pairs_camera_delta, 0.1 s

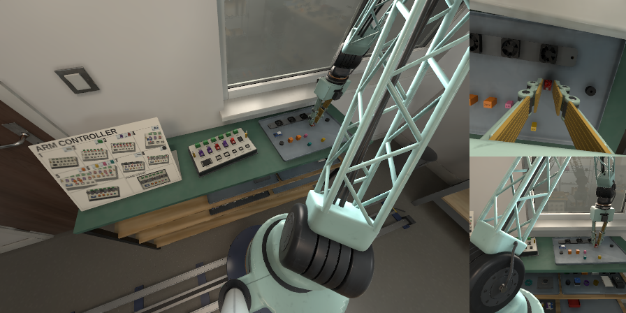R 468 -218 921, 0 58 81, 94 -28 20, 26. Base. Camera 1495, 0 -58 -82

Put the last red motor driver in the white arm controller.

position x=+0 y=+5 z=+7 rotation rx=+0.2 ry=+0.1 rz=+0.0 | base forward=+0 left=+0 turn_left=+0.0
